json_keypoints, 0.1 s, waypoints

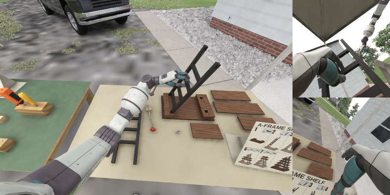R 440 -766 1104, 10 -15 -98, 95 -28 14, 119, tips 21 -14 152, 30 130 154, 6 130 154. L 707 -217 1002, -1 -94 -33, 6 33 -94, 17, tips 22 -38 153, 30 -76 154, 6 -74 155. Base. Head 4 50. Camera 173 4 1473, 64 4 -77, 6 -100 0
{"right": {"points": [428.7, -748.1, 1221.8, 374.5, -745.9, 1094.2, 506.4, -785.4, 1113.2], "thumb": [21.4, -13.7, 151.9], "index": [29.9, 129.7, 153.6], "middle": [5.8, 130.3, 154.5]}, "left": {"points": [708.1, -104.2, 1041.9, 708.0, -211.2, 984.6, 705.6, -223.4, 1019.3], "thumb": [21.7, -37.9, 152.9], "index": [30.2, -75.8, 154.4], "middle": [6.3, -74.5, 154.5]}, "base": [0.0, 0.0, 0.000], "head": [0.061, 0.874]}

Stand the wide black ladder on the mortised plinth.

{"right": {"points": [429.4, -747.8, 1222.8, 375.2, -745.6, 1095.1, 507.1, -785.1, 1114.2], "thumb": [21.2, -13.5, 151.9], "index": [30.0, 129.5, 153.6], "middle": [5.7, 130.2, 154.5]}, "left": {"points": [708.7, -79.2, 1051.4, 708.8, -182.6, 984.6, 705.2, -201.3, 1036.1], "thumb": [21.6, -29.1, 153.1], "index": [30.2, -86.8, 154.3], "middle": [6.3, -86.8, 154.1]}, "base": [-0.2, -0.1, 0.001], "head": [0.058, 0.876]}
